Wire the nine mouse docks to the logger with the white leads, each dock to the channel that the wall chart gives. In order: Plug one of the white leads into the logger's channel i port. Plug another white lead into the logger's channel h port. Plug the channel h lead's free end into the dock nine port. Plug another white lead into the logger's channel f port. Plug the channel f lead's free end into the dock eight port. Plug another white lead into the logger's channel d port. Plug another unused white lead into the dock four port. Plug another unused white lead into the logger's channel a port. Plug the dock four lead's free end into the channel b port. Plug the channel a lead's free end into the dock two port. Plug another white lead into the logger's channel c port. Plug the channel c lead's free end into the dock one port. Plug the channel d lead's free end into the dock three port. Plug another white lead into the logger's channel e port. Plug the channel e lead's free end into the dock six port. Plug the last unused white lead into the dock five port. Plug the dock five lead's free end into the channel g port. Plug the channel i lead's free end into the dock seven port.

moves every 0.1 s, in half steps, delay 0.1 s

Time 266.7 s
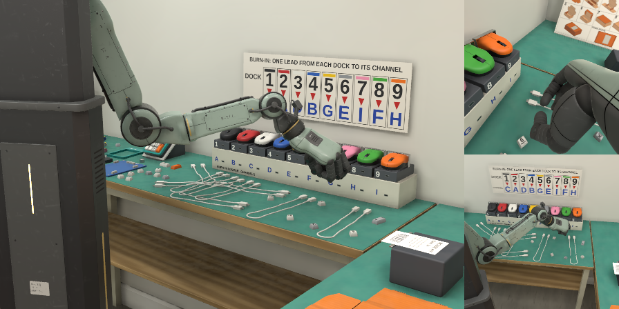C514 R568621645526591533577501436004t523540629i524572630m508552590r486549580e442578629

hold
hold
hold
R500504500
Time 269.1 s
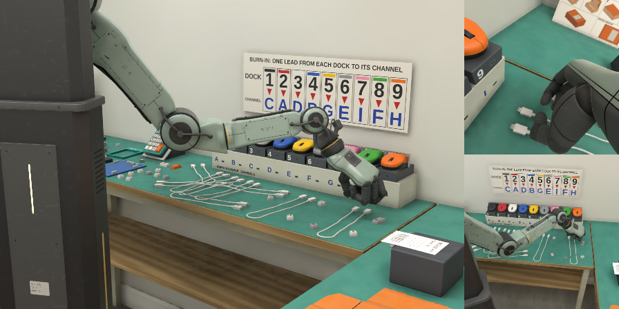C514 R589632634514595527577506436005t523539629i524574630m508552590r486549580e469580628

R498500499500500500500
hold
R500500500
R501504503
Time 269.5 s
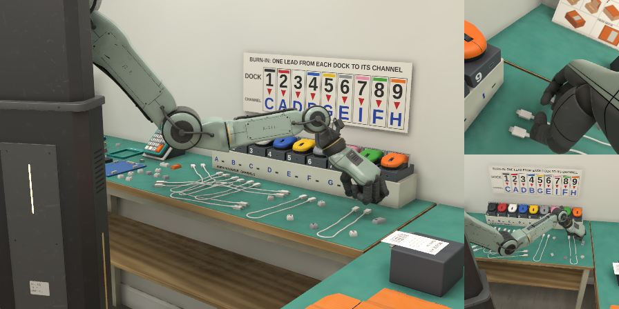C514 R589632634514595527577507436006t523539629i524574630m508552590r486549580e469580628

R508522513
R515538521500498500500
R511542519
R507536512
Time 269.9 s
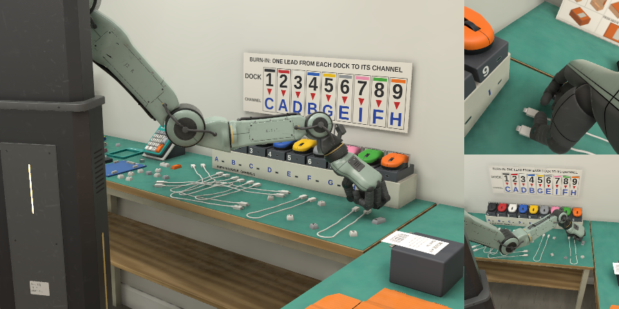C514 R591638637513595527577507437006t523539629i524574630m508552590r486549580e471578630

R507520500499506497500
R510504492499514497500
R512498489500518500500
R513500487500516500500
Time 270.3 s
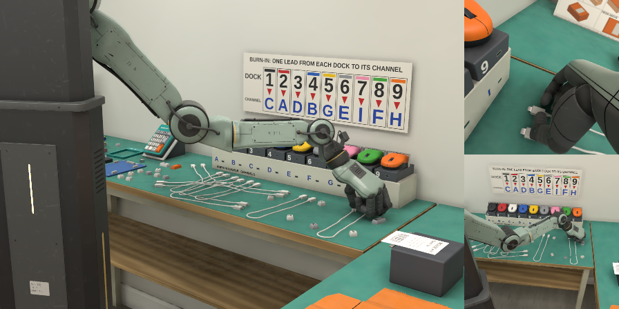C514 R593641636516595525572506430006t523539629i524574630m508552590r486549580e474576631

R507504493
R500508500500500500500
R497506501i499500500
hold
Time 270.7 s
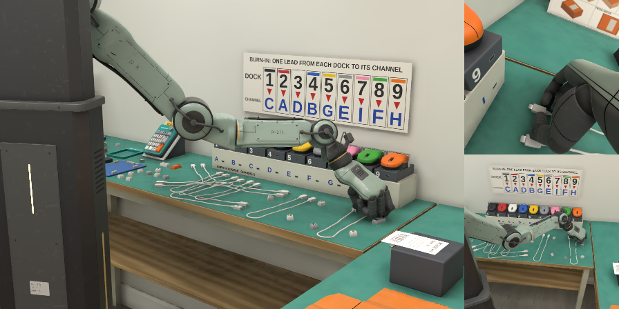C514 R594642636517595525570506429006t523539629i524574630m508552590r486549580e475575631

Rt499499500
hold
R499502502t499501500i500499501
Rt500505500i501496500
hold
